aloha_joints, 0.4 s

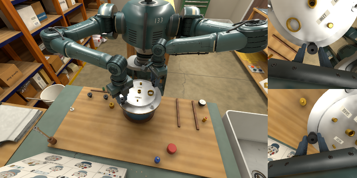R joints 95 29 -98 107 -87 83 -150, 412 -72 188, 0 0 -100, -74 67 1, 28. L joints 107 29 -108 137 -87 72 -133, 265 79 189, 0 0 -100, -85 -53 0, 37. Torso joints 485. Base. Camera 774 51 676, -67 -12 -74, -16 99 -1
[1.873, 0.500, -1.893, 2.388, -1.511, 1.260, -2.322, 0.34, 1.653, 0.499, -1.712, 1.866, -1.526, 1.450, -2.621, 0.26, 0.485, 0.000, 0.000, 0.000]

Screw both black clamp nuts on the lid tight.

[1.905, 0.489, -1.920, 2.388, -1.499, 1.231, -1.430, 0.34, 1.660, 0.493, -1.721, 1.863, -1.521, 1.448, -1.730, 0.22, 0.485, 0.000, 0.000, 0.000]
